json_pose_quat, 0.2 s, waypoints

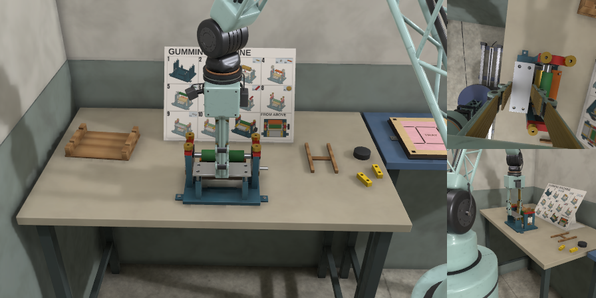R 486 -479 941, 0 0 -100, 0 -100 0, 55. Base. Camera 468 509 1627, 1 -84 -55, -100 -2 1
{"arm": {"position": [0.486, -0.479, 0.941], "rotation": [0.001, 1.000, 0.002, -0.002], "gripper": 0.055}, "base": [0.000, 0.000, 0.000]}

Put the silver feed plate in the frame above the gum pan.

{"arm": {"position": [0.486, -0.479, 0.937], "gripper": 0.046}}
